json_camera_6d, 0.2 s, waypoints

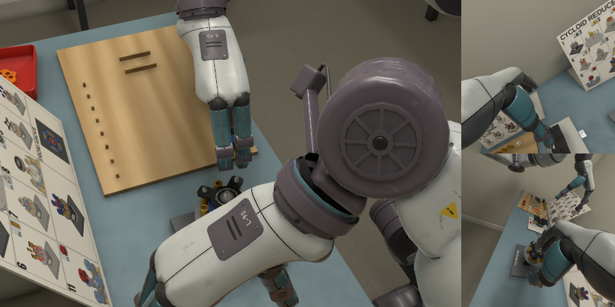R -2 -23 834, 5 73 68, 11 67 -73, 63, tips 22 16 153, 34 99 155, 9 100 154. L -15 152 539, -1 70 71, 93 -26 27, 119, tips 22 14 152, 30 -130 154, 6 -130 154. Camera 1538, 1 -70 -72
{"right": {"position": [-0.002, -0.023, 0.834], "rotation": [0.993, -0.109, 0.048, 0.109, 0.675, -0.730], "gripper": 0.063, "thumb": [0.022, 0.016, 0.153], "index": [0.034, 0.099, 0.155], "middle": [0.009, 0.100, 0.154]}, "left": {"position": [-0.015, 0.152, 0.539], "rotation": [-0.374, -0.665, 0.646, 0.927, -0.263, 0.267], "gripper": 0.119, "thumb": [0.022, 0.014, 0.152], "index": [0.030, -0.130, 0.154], "middle": [0.006, -0.130, 0.154]}}

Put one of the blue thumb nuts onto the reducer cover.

{"right": {"position": [0.001, -0.043, 0.857], "rotation": [0.938, -0.276, 0.211, 0.343, 0.649, -0.678], "gripper": 0.045, "thumb": [0.022, 0.026, 0.153], "index": [0.034, 0.088, 0.155], "middle": [0.009, 0.089, 0.154]}, "left": {"position": [-0.015, 0.152, 0.539], "rotation": [-0.374, -0.664, 0.647, 0.927, -0.263, 0.266], "gripper": 0.119, "thumb": [0.022, 0.014, 0.152], "index": [0.030, -0.130, 0.154], "middle": [0.006, -0.130, 0.154]}}
